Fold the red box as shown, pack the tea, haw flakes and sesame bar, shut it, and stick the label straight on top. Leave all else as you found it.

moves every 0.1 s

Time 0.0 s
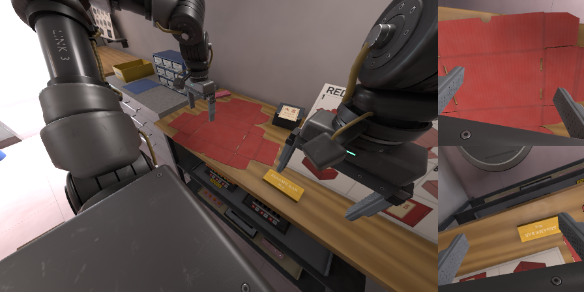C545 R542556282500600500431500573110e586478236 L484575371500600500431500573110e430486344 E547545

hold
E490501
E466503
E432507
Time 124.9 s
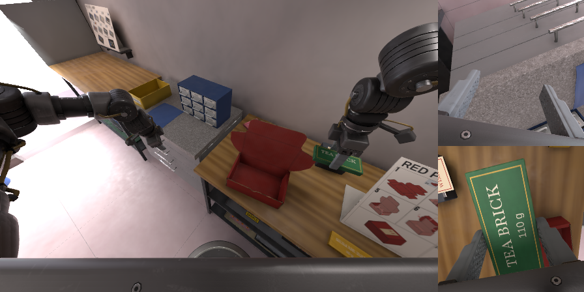C550 R589593316513599495457501410060e629501291 L427634373502592538454467583074e381544313 E500550

R443522483e459499539 L483503518498473485500e492508494
R444528490e452505544 L484503519498473485503e493507495
R445535497e448514547 L483503519498472485500e494509495
R448538504e448523545 L484503518498473485504e494511496
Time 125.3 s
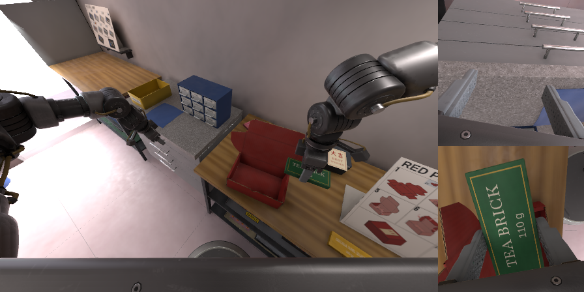C550 R568603311513599494456501410060e610503308 L421635380507592537421482559080e379548311 E500550

R451542510e448531542 L484502518498473485500e495511496
R454544515e450536537 L485502517499475486500e496510497
R456546519e453539532 L490501511499483491500
R459546521e457540526 L496500504500493496500
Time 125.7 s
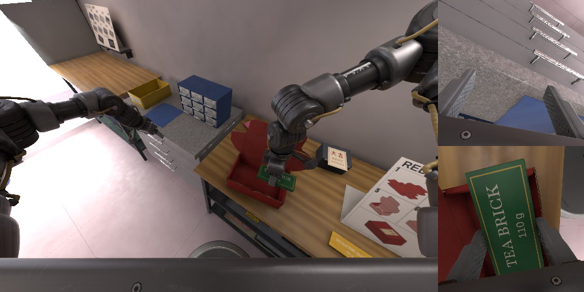C550 R549620316513599494456500410060e590516323 L415636386512592538405500530084e377551310 E500550

R469547520e466541520
R480547517e476541515
R489546513e485539511
R494544509 L501500500
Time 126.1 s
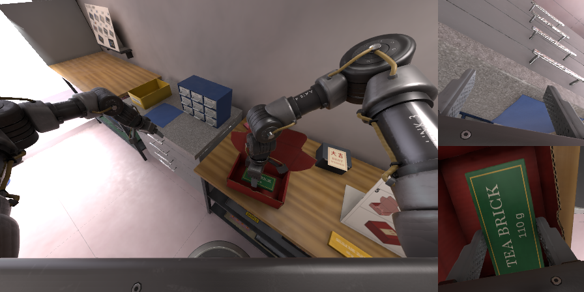C550 R541636323513599493456500410060e579531329 L415636386512591539404500529084e377551309 E500550

R497537506e498536505
R499529503500500500514e503534503
R500517501
hold
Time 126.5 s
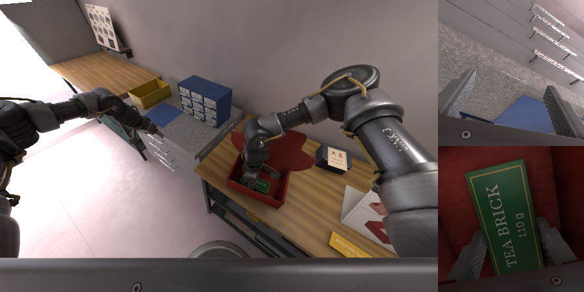C550 R539651325513599493456499410060e578544330 L415636386512591539404500529084e377551309 E500550

hold
hold
hold
R500499500
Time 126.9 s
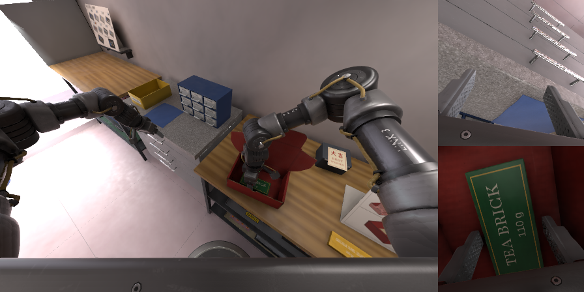C550 R539651325513599493456500410074e578544331 L415636387512591539404500529084e377552310 E500550

R500493500
R500483500
R500468500
R501455498
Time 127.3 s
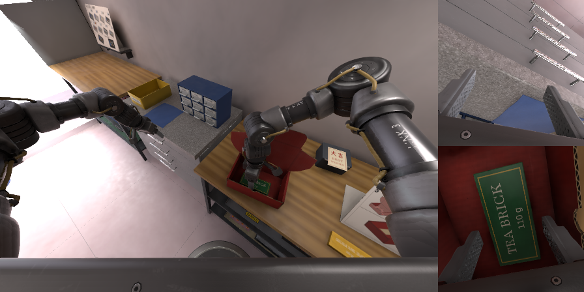C550 R539642325513599494456500410074e579539330 L415636387512591539404500529084e377552310 E500550

R502449490
R504453483e509460491
R503471485
R502488493
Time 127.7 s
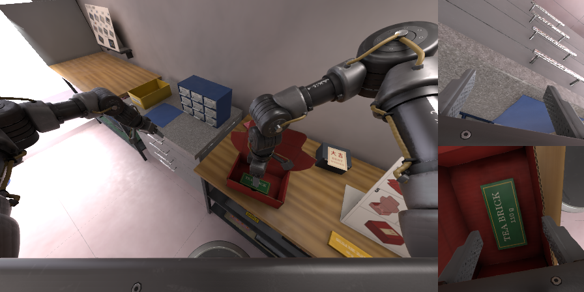C550 R540626320513599494456500410074e583525327 L415636387512591539404500529084e377551310 E500550

R500499499
hold
hold
hold
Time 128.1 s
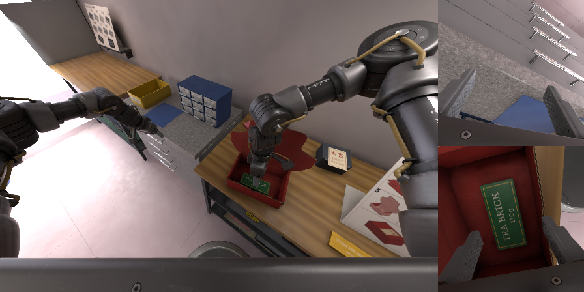C550 R540626320513599493456500410074e583524327 L415636386512591539404500529084e377551309 E500550

hold
R500499499 L499500500
L499500500
hold
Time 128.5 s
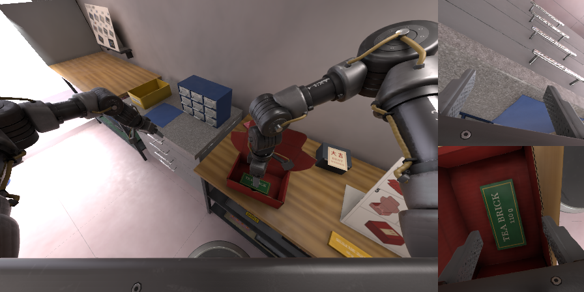C550 R540626320513599493456500410074e583524327 L415636386512591539404500529084e377551309 E500550

hold
hold
R500500500 B500500497
B500500489
B500500477
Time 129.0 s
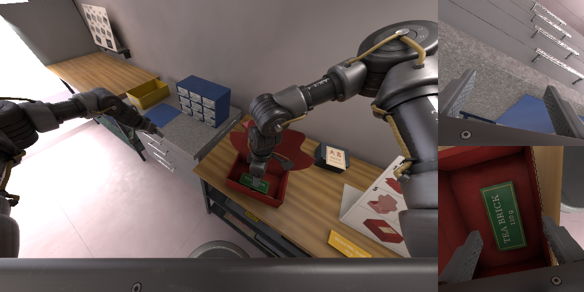C550 R540626320513599493456500410074e582524328 L415636387512591539404500529084e377551308 E500550

L502499500 B500500464
L503499501 B500500452
R502500499 B500500442
L502500501 B500500433
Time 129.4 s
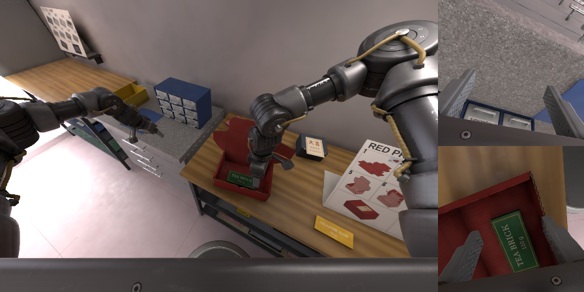C550 R540626320513599493456500410074e580524329 L415636387512591539404500529084e375551307 E500550

B500500427
R501500500 B500500422
B500500419
B500500417
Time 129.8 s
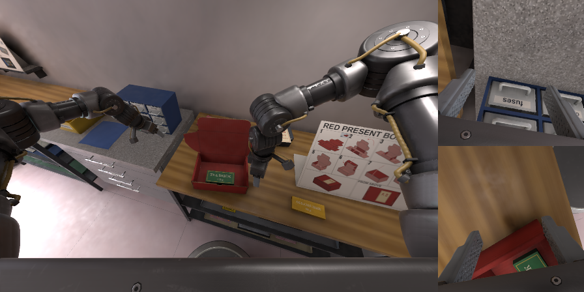C550 R541626320513599493456500410074e580524329 L415636387512591539404500529084e375551306 E500550

B500500419
B500500423
L503498501 B500500427
B500500433
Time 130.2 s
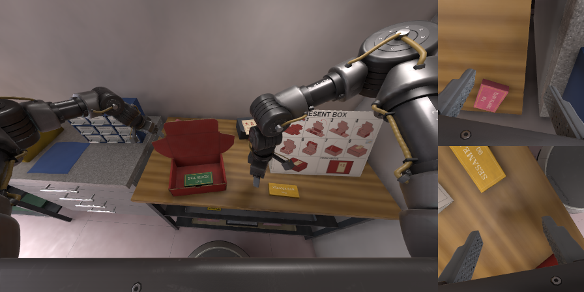C550 R541626320513599493456500410074e580524329 L415636387512591539404500529084e376551307 E500550

B500500442
L499500499 B500500453
R498499499 L497500498 B500500465
B500500477
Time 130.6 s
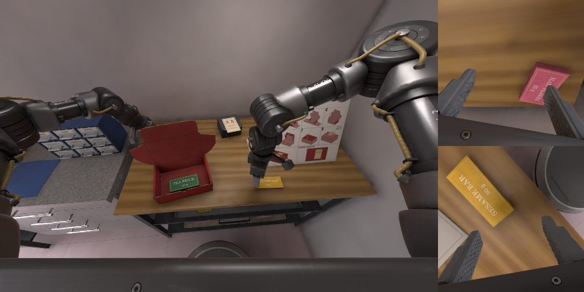C550 R540626320513599493456500410074e582524327 L415636387512591539404500529084e377551310 E500550

L498500499 B500500490
R499500500 L498500499
R499500500
R499500500
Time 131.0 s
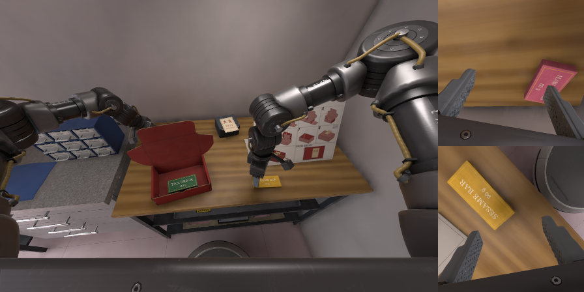C550 R540626320513599493456500410074e583524327 L415636386512591539404500529084e377551309 E500550

hold
hold
R511508504501491506503 L485502515
R521516508503482512505 L470505530
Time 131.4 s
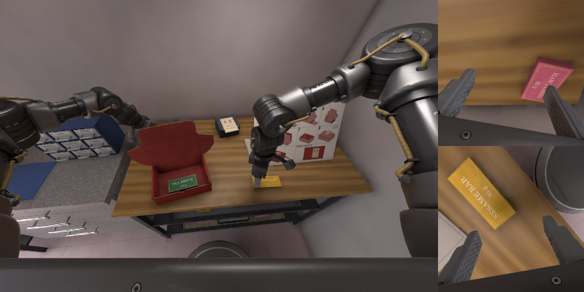C550 R543628321509600495463499407079e585525327 L411636390512591539404500529084e378552310 E500550

R528521511503477515500 L461507539
R529521511504476515500 L467506538
R528520510504476515500 L478503525
R525518508504477514500 L490501510
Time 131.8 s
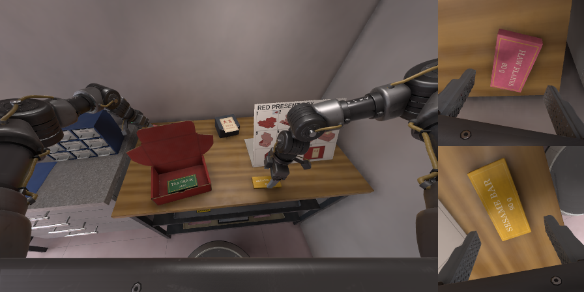C550 R553637325488599499496499400079e610535319 L399638402512592538404500529084e386555315 E500550

R516511505503485509500
R507504502501494504503 L499499499
R500500501
R498500501500500500500 L499501501500499500500
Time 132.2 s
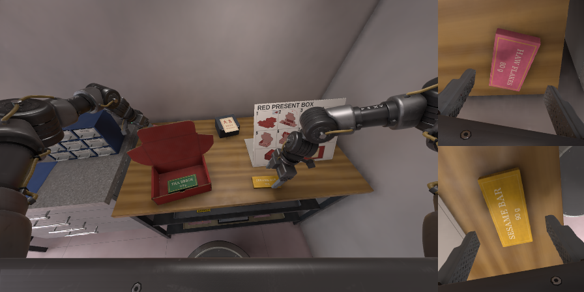C550 R556639326483598499505500400082e620539314 L399638402512591539404500529084e387555316 E500550

R499500500
hold
hold
L500499499
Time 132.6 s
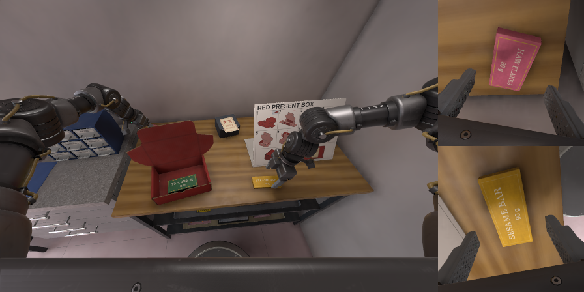C550 R556639326483598500505500400082e620539314 L399638402511591539404500529084e387555316 E500550

hold
hold
L500500500
hold
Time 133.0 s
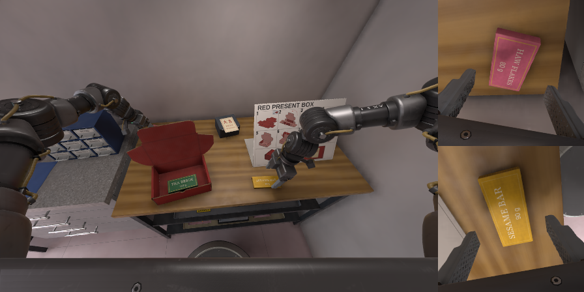C550 R556639326483598500505500400082e620539314 L399638402512591539404500529084e387555316 E500550

hold
L500500501
hold
hold
hold
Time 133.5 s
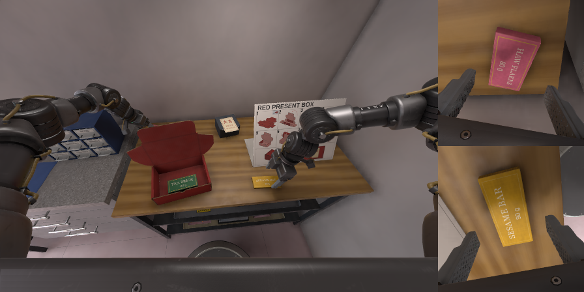C550 R556639326483598499505500400082e620539314 L399638402512591539404500529084e387555316 E500550

R498516500e496509504 L501515501
R496531500499500500500e490520508 L502530502
R497536500 L502537502
R498528502 L502529503
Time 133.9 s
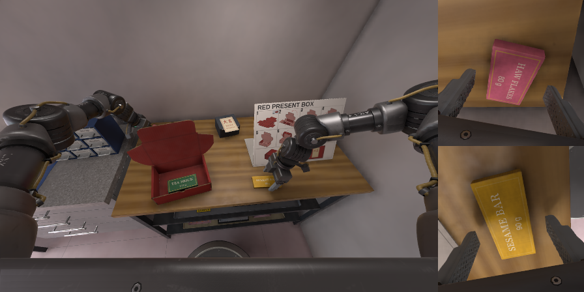C550 R555646326483598499505500400082e617544317 L400645403512591539404500529084e391561318 E500550

R499516500 L501516500
L501504499
hold
R500499500500500500497 L499499500500500500497
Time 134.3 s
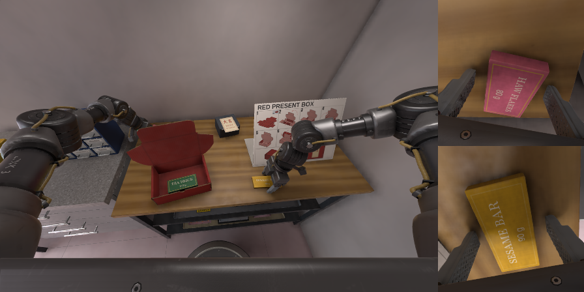C550 R555651326483598499505499400082e616548317 L400651403512591539404500529084e392564318 E500550

hold
L500500500500500500497
R501500500501500500497
L500499500500500500497
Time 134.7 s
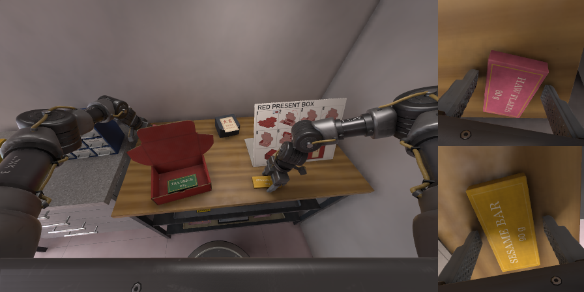C550 R555651326483598499505500400076e617548317 L400651403512591539404500529078e392564318 E500550

R500500499500500500497
L500500500500500500497
R500500500500500500497
L500500500500500500497
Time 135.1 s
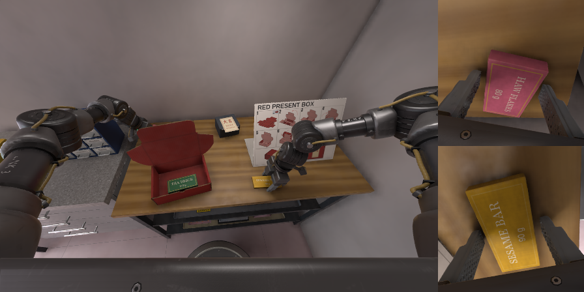C550 R555652326483598499505500400070e617548317 L400651403512591539404500529072e392564318 E500550

R500499499500500500497
L501500499500500500497
R500500500500500500497
L500500500500500500497
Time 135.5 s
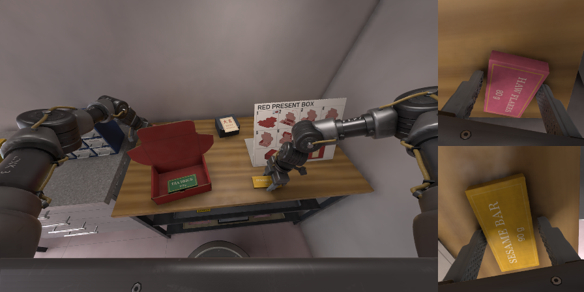C550 R555651326483598499505500400064e617548317 L400651403512591539404500529066e392564318 E500550

R500500500500500500497
L500500500500500500497
R500500500500500500497
L500500500500500500497
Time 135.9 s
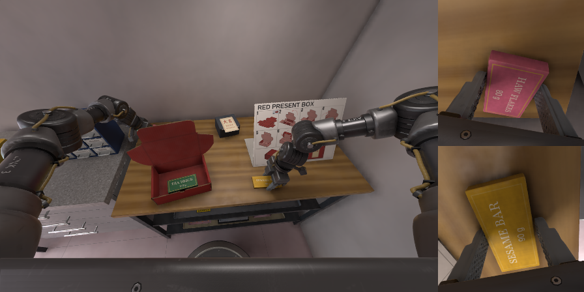C550 R555651326483598499505500400058e617548317 L400651403512591539404500529060e392564318 E500550

R500500500500500500497
L500499500500500500497
R500500500500500500497
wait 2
R500499500 L500499500
R500494500 L500494500
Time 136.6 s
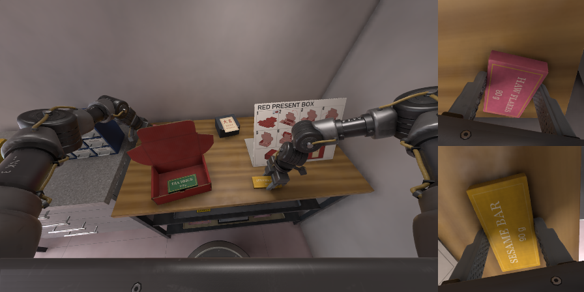C550 R555651326483598499505500400055e617548317 L400651403512591539404500529057e393564318 E500550

R500486500 L500486500
R500472500 L500471500e491478499
R500463499 L500463499
R500471499 L500470499
